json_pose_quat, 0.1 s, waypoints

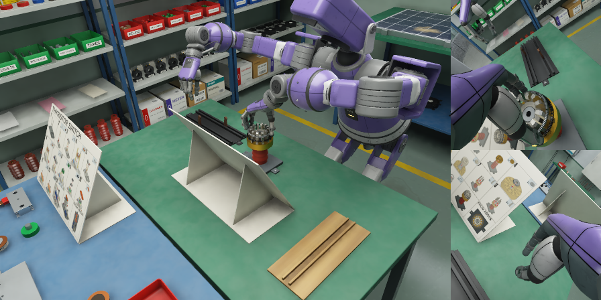R 436 -438 202, 0 0 -100, 91 42 0, 11, tips 15 29 124, 15 66 126, 7 44 74, -10 40 66. L 373 -139 149, 1 0 -100, -12 99 0, 77, tips 15 -2 125, 21 -93 126, 4 -95 125, -13 -91 121. Base. Camera 1094 594 794, -49 -65 -58, -76 64 -7
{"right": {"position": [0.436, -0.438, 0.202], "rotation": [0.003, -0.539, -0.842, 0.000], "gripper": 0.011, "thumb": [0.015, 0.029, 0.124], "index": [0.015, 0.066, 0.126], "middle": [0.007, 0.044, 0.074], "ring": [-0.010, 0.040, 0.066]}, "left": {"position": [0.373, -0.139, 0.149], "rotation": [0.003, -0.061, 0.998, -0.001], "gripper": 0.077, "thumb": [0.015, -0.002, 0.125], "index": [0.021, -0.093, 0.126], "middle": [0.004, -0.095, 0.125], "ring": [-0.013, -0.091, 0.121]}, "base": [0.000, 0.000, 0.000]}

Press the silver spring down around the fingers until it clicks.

{"right": {"rotation": [0.003, -0.542, -0.840, 0.000], "middle": [0.006, 0.044, 0.074]}, "left": {"position": [0.373, -0.139, 0.150], "rotation": [-0.001, -0.061, 0.998, -0.001], "gripper": 0.078, "thumb": [0.015, -0.001, 0.125], "index": [0.021, -0.094, 0.126], "middle": [0.004, -0.096, 0.125]}}
